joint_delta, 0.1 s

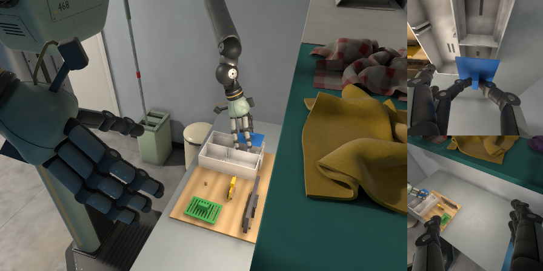R joints -26 69 51 127 -69 2 171, 496 -392 492, 68 36 -64, 52 -85 8, 126, tips 0 -75 145, 23 74 147, 0 74 147, -23 74 147. L joints 70 43 -109 97 -35 -33 36, 566 200 122, 42 -8 -90, 9 99 -4, 6, tips 0 13 144, 23 -79 145, 0 -10 146, -23 -79 145. Torso joints 939. Base. Camera 658 -608 726, -25 75 -61, 95 31 0

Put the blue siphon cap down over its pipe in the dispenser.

L489494497487517500490494t500485493i500500500m500521489r500500500
